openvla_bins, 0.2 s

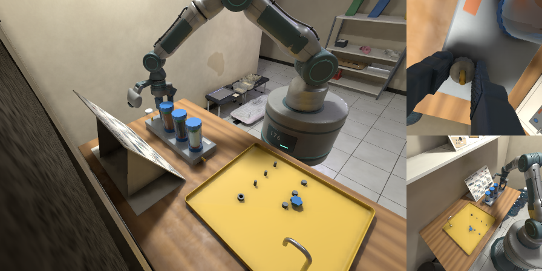R -186 -94 931, 3 82 57, -65 45 -61, 29. Base. Camera 569, -4 -77 -64

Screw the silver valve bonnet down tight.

126 126 131 133 191 179 52 128 128 128
